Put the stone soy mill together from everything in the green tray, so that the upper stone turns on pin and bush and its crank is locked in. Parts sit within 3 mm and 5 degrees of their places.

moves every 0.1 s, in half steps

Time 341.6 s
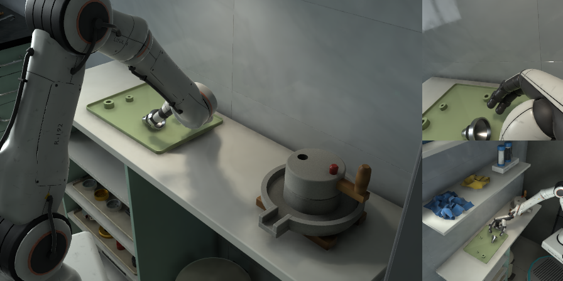C532 R468662549438564545558500581075t522518676i533615678m508615678r486557594l470556585e450554429

R494504503501500499500
R490512507
R483520511
R478522515
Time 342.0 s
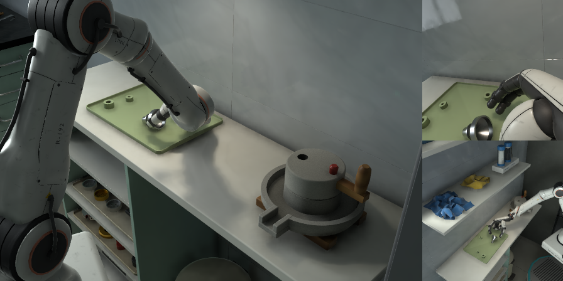C532 R466665551438565545558500581075t522518676i533615678m508615678r486557594l470556585e451555431

R480520513
R486514508
R491504503
R496500498
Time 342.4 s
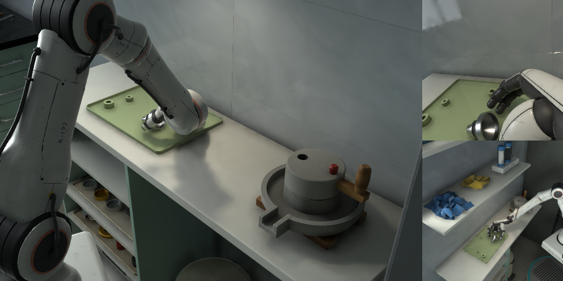C532 R463669554438565545558500581075t522518676i533615678m508615678r486557594l470556585e451557434

hold
R500498497500498500500
hold
hold
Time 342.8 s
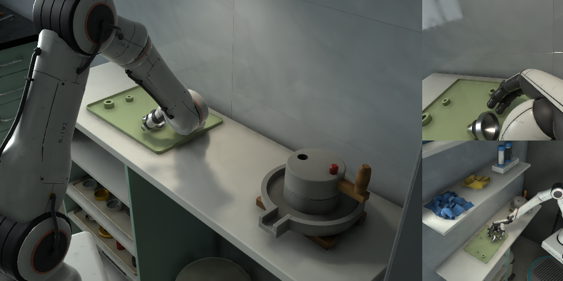C532 R463669554438565544558500582075t522518676i533615678m508615678r486557594l470556585e451557434

Rt500504500i500497500m500498500
Rt500510500i500492500m500492500
Rt500513500i500488500m500488500
Rt500511500i500488500m500489500
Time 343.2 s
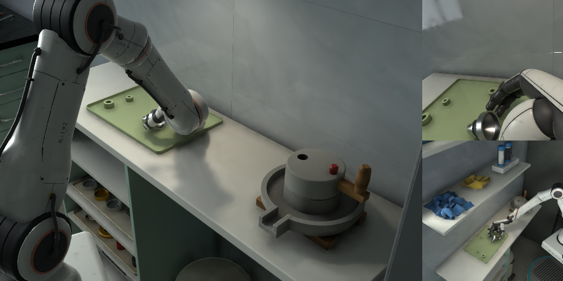C532 R463669554438565544558500582055t522529676i534605678m508605678r486557594l470556585e451557434

Rt500509500i500490500m500490500
Rt500501500i500501500m500501500r500500499l500500499
Rt500507498i499499499m500500499r500500496l500500496
Rt501514497i499496499m500498498l501501496
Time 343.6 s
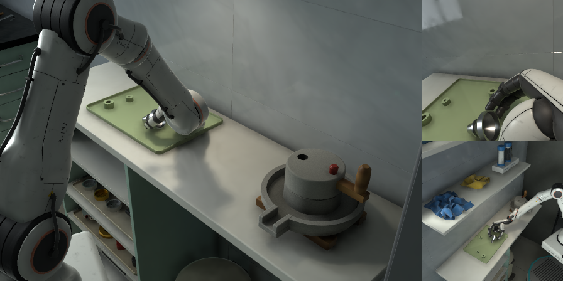C532 R463669554438565544558500582051t522531676i534604678m508604678r486557591l469556582e451557434

R499496499m500495498r500500496l501501496
R500488497t501514497i499490498m500491498r500500496l501501496
R500476497t501513498r500500496
R502460496r499501496l501501497
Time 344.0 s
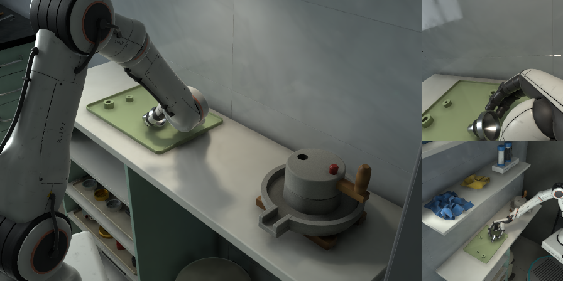C532 R463666553438565544558500582050t522531676i533603678m508602677r486557586l470557578e450556433

R504444493t501514498i499491499m500493499r499501496l500501497
R518434481497500494500
R532430467493500490500t501516497m500494499r500501496l500501497
R548430452486500483500
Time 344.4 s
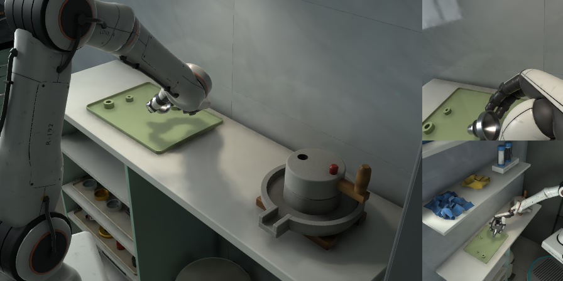C532 R468652548442569542558499581050t521531676i533602678m508602678r486558582l469558574e446551424

R559436443482500478500r500501497l500501497
R564444437481500474500r500502498
R567452434480498472500
R570456434480498475500
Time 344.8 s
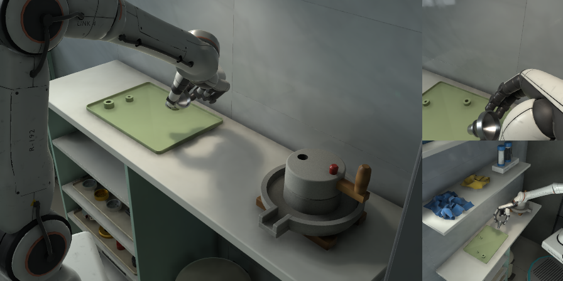C532 R481642536454582534559499581050t521531676i534603678m508602678r486560580l469559572e440547411

R570460434480500475500
R570464432478500474500
R570464432480498472500
R570468432478498474500
